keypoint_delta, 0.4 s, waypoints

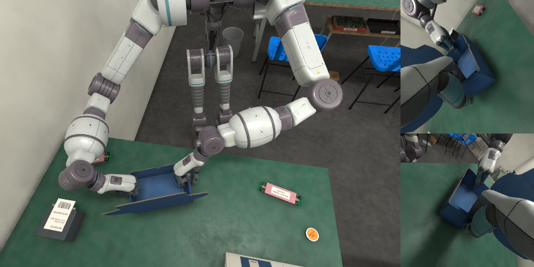R -307 878 217, 3 98 -20, 99 0 13, 0, tips 22 49 152, 24 73 154, 9 55 79. L -67 882 267, 10 93 -36, 96 0 28, 15, tips 21 -34 153, 23 -85 155, 9 -53 83. Base. Camera 930, -2 86 50, 100 2 0

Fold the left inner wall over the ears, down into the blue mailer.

R499503498500501502500501502t504509497i501490497m500500501 L501521499499500501507501503t500500500i500504500m499496523 B500500500
